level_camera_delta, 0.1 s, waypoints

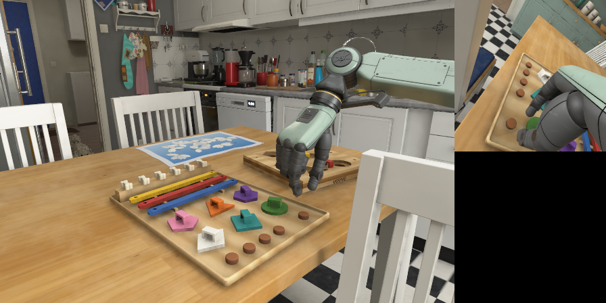R 156 248 587, 0 100 0, -83 0 -56, 13, tips 19 34 149, 20 79 150, 8 52 89, -13 49 79. Camera 321, -1 28 96, 100 2 0

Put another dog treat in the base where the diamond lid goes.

R498517487499497500499t500500500i500500500m500500499r500500499
